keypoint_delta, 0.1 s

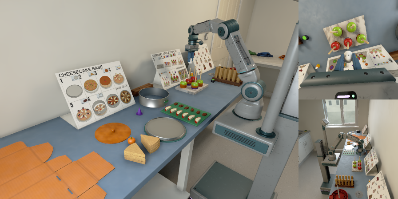R 341 318 1479, 0 100 0, -78 1 -63, 23. Base. Camera 544, 1 42 91, 100 -3 0

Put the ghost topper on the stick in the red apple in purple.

R501503499482501485518501514 B500500500
